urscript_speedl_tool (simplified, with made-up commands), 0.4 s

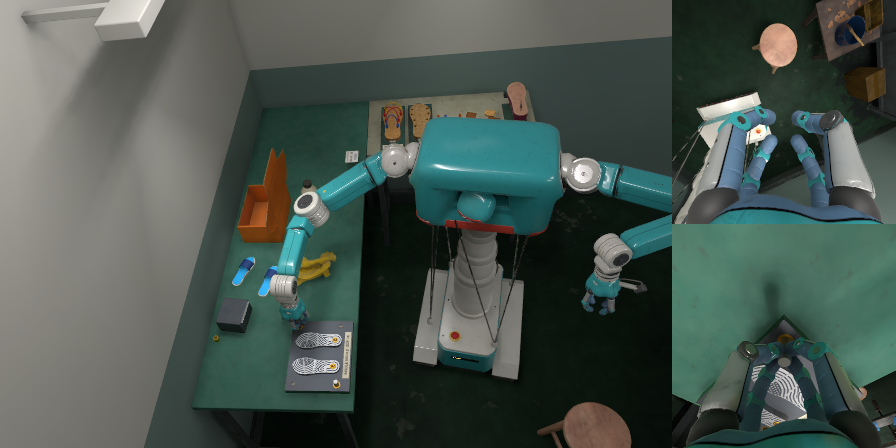R -349 1544 864, 0 100 -1, 100 0 -7, 8, tips 0 -9 122, 10 0 122, 0 12 122, -11 0 122. L 542 1409 771, -1 98 -19, 30 -18 -94, 28, tips 0 21 123, 21 0 123, 0 -20 123, -20 0 123. Base. Camera 1598, -11 77 63, 99 14 0

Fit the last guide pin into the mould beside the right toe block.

right: speedl(in_tool([0.001, 0.000, 0.006, 0.00, 0.00, 0.00]), a=5)
right: rq_move(255)
right: set_thumb([0.000, 0.000, 0.000])
right: set_index([-0.002, 0.000, 0.000])
right: set_middle([0.000, -0.001, -0.003])
right: set_ring([0.000, 0.000, 0.000])
left: speedl(in_tool([0.000, 0.000, 0.000, 0.00, 0.00, 0.00]), a=5)
left: rq_move(198)
left: set_thumb([0.000, 0.000, 0.000])
left: set_index([0.000, 0.000, 0.000])
left: set_middle([0.000, 0.000, 0.000])
left: set_ring([0.000, 0.000, 0.000])
set_base([0.000, 0.000, 0.000])
